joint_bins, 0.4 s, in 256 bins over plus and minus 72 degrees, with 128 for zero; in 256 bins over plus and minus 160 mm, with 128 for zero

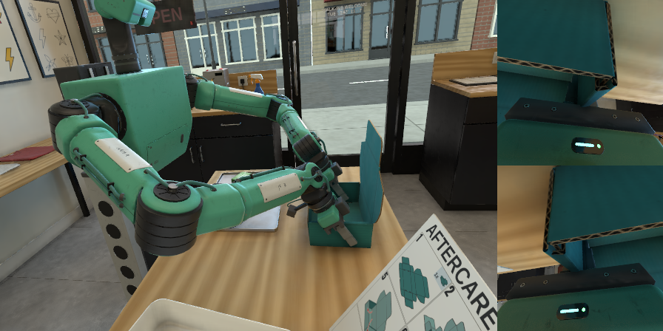R joints 73 28 -94 92 43 -64 70, 698 -87 27, 55 7 -83, -11 99 0, 9. L joints 69 33 -89 98 37 -74 80, 672 141 27, 55 7 -83, -12 99 0, 9. Torso joints 623. Base. Camera 699 -761 525, -34 86 -38, 94 32 -11

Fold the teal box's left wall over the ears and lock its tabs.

128 128 128 128 128 128 128 15 128 128 128 128 128 128 128 55 128 128 128 128
